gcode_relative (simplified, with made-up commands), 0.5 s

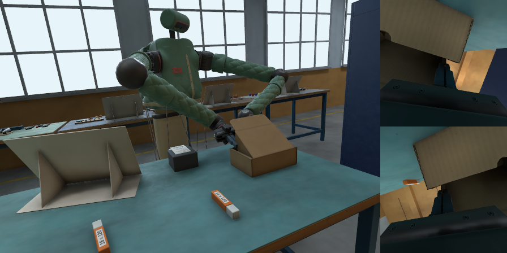R 722 -97 904, 92 -21 -33, 25 96 9, 2. L 760 102 904, 93 -15 -33, 13 99 -9, 2. Base. Camera 1352 -713 1203, -83 51 -22, 54 84 -10

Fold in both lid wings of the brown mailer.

T1 G91 G1 X-0.7 Y-0.5 Z-0.8 A-0.3 B-0.5 C0.2 S19.7
T2 G91 G1 X-0.2 Y0.2 Z-0.8 A-0.2 B-0.4 C-0.4 S19.7
